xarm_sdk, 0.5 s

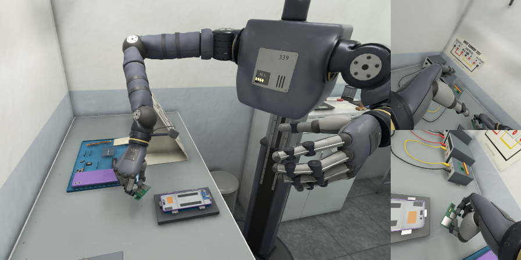R 515 -172 70, 1 2 -100, 89 45 1, 4, tips 18 33 107, 18 59 109, 6 44 65, -10 42 58, -22 41 53. L 471 201 382, 35 -88 -32, -93 -37 -1, 96, tips 15 12 123, 21 -106 124, 4 -106 125, -13 -107 122, -28 -104 102. Base. Camera 805 311 555, -67 -60 -45, -69 73 5
right.set_servo_cartesian([515.2, -172.3, 70.1, 179.2, -0.7, 116.8])
right.set_gripper_position(36)
right.move_thumb(18.2, 32.6, 106.6)
right.move_index(18.1, 58.9, 108.5)
right.move_middle(6.3, 44.3, 65.0)
right.move_ring(-10.1, 42.0, 58.0)
right.move_little(-21.6, 41.3, 52.7)
left.set_servo_cartesian([470.8, 200.8, 382.1, -178.0, -71.1, -70.1])
left.set_gripper_position(850)
left.move_thumb(15.1, 12.0, 123.1)
left.move_index(21.1, -105.6, 124.2)
left.move_middle(4.0, -106.2, 125.3)
left.move_ring(-12.6, -106.9, 121.5)
left.move_little(-28.1, -104.4, 102.2)
base.move(0.0, 0.0, 0.0)

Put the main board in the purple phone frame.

right.set_servo_cartesian([458.2, -106.4, 40.9, 180.3, -1.6, 147.6])
right.set_gripper_position(3)
right.move_thumb(17.9, 35.0, 104.6)
right.move_index(18.8, 54.2, 106.2)
right.move_middle(6.3, 44.3, 65.6)
right.move_ring(-10.3, 42.4, 58.5)
right.move_little(-21.3, 41.3, 52.7)
left.set_servo_cartesian([471.0, 200.8, 382.5, -178.2, -71.1, -70.0])
